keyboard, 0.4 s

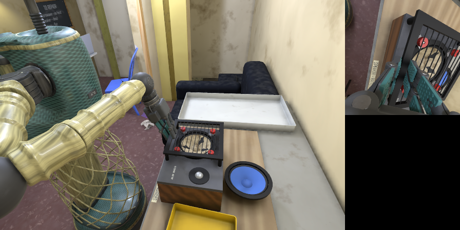R -50 501 619, 36 93 -8, 91 -37 -21, 17. Base. Camera 1551, -5 56 83, 100 8 0

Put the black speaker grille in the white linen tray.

> d6 r46 w23 x16
